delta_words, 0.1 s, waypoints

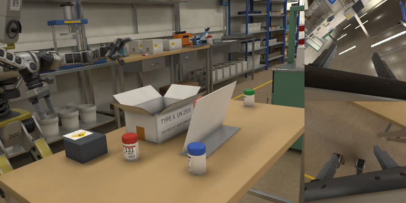R -482 327 1213, 26 97 -3, -10 0 -100, 85. L -141 80 1431, 58 -14 -80, 48 -73 47, 85. Base. Camera 455, -2 24 97, 100 7 0

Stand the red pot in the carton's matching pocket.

R right 0 L left 47 down 3 near 75 tipaway 5 cw 16 tipright 9
